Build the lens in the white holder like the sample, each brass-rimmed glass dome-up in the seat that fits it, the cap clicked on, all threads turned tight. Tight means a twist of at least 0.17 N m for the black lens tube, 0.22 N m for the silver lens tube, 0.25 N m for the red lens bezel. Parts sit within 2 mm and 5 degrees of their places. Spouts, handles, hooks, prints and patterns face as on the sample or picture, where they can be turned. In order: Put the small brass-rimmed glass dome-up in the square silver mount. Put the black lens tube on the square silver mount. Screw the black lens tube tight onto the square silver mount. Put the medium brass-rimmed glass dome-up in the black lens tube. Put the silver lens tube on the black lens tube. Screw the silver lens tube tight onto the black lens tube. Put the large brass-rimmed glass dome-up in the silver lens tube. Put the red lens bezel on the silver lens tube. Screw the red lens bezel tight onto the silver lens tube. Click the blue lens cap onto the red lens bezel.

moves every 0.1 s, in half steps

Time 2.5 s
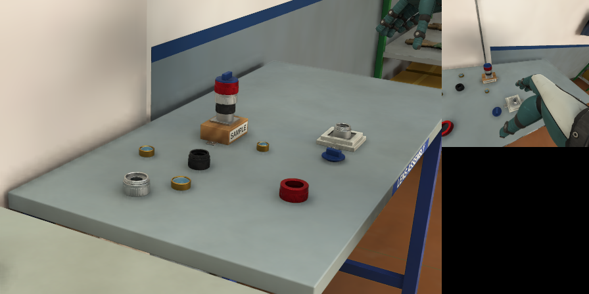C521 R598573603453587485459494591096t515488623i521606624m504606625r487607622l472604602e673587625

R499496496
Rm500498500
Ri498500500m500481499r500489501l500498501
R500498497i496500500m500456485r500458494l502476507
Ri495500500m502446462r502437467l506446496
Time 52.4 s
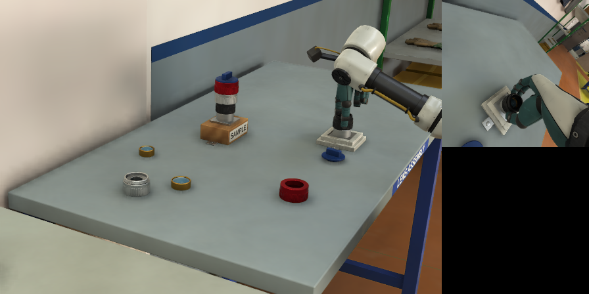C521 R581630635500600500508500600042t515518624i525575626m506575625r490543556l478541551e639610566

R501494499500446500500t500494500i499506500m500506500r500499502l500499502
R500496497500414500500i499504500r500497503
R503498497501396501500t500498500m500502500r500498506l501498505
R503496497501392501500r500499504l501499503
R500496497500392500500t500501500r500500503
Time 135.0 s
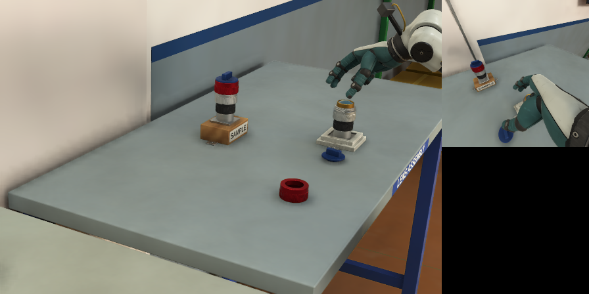C521 R574606619441579483472500596076t515502625i524591626m506595625r490540566l478539559e673604568

R468514440505458488500t500504500i500497500m500495500
R460516426509442483500m500495500
R456516421512430481500t500505500i500499500m500499500
R457516423515424481500t500516499i499494500m500493499r500500498l501501498
R458516427518422484500t500501500i500499500m500498500r500500501l501500500
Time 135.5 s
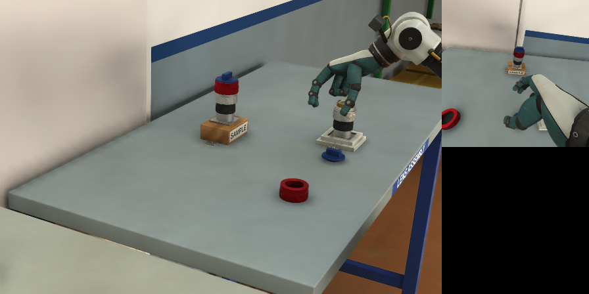C521 R565612600470589466425500566059t515513624i524586626m506587625r490540565l479539558e660608563

R461514430520422487500t500495500r500500501
R464514433522422488500t500492500
R465514432522422491500m500501500l500500501
R465514429523422496500
R466514426524422500500
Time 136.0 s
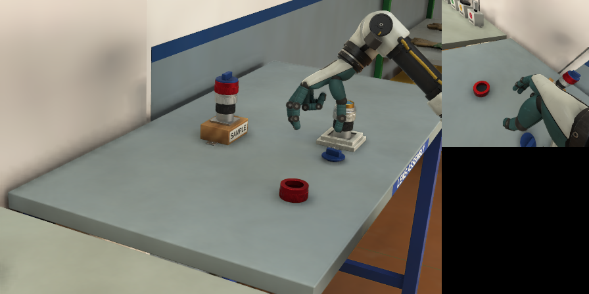C521 R558616584498596472400500509068t515505624i524588625m506589625r490540566l479539560e639607556

R468514426525424501500
R467518422524424505500
R465520419524424508500
R466524418521428511500
R467528422516436512500
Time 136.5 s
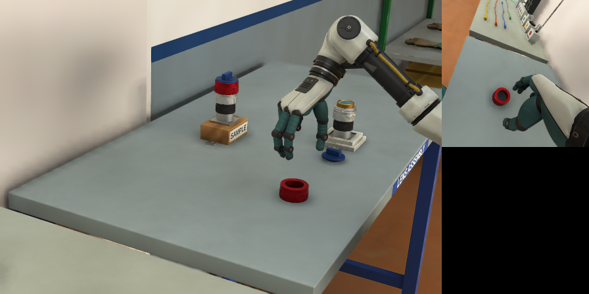C521 R548623563503600495420500440068t515505624i524588625m506589625r490540566l479539560e622605540

R475528436511454509500
R485520460508472506500
R494508481
hold
R500498497500500500500
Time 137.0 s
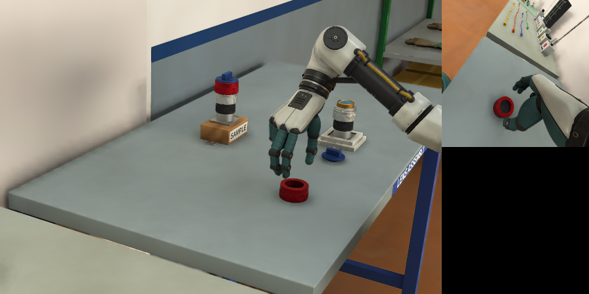C521 R545627557500600500432500427068t515505624i524588625m506589625r490540566l479539560e618604532

hold
hold
R501506499
R501520499
R501536499
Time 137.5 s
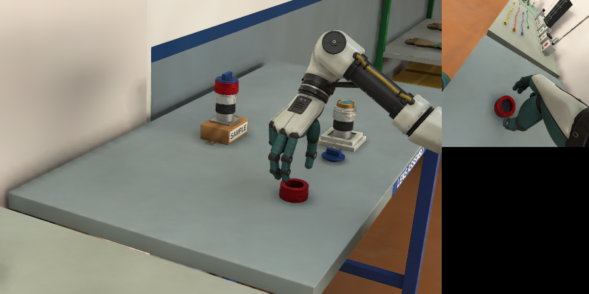C521 R545630557500600500432500427068t515505624i524588625m506589625r490540566l479539560e619605532

R501544499
R501538499
R501526499
R500514497
R502506496
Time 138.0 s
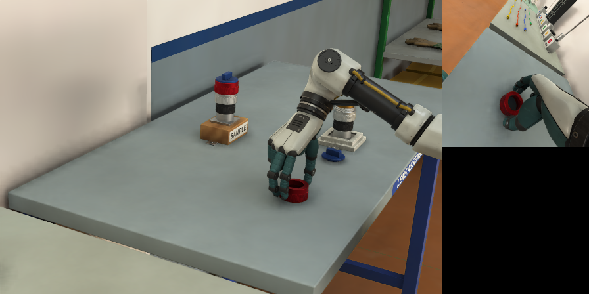C521 R545638557500600500432500427068t515505624i524588625m506589625r490540566l479539560e621606532

hold
hold
hold
Rt500513500i500488500m500488500
hold
Rt500512500i500489500m500488500
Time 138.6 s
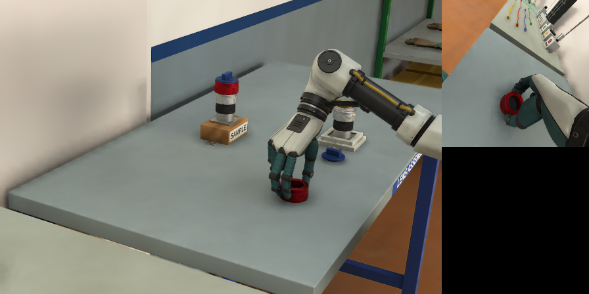C521 R545638557500600500432500427050t515514624i524579626m506579626r490540566l479539560e621606531

Rt500504500i499499500m500499500r500500499l500500499
Rt501513498i499496499m500496498r500500497l500500498
Rt502523496i499492498m500492497l501500497
R500492497i499490498r500500497
R500482497t501523495i499486498m500488497r500500497l501501497
R501462501r500500497
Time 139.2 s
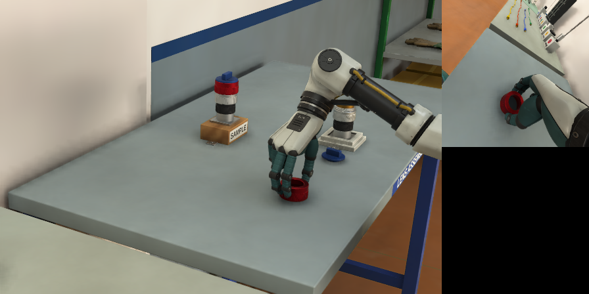C521 R545637557500600500432500427047t515516624i524579625m506579625r490540562l479539556e621606531

R505442509500502500500r500500497l500500498
R514434530500506500500r500500497l500500498
R528444558500512500500
R532462565500514500500r500501497l500501498
R524478548
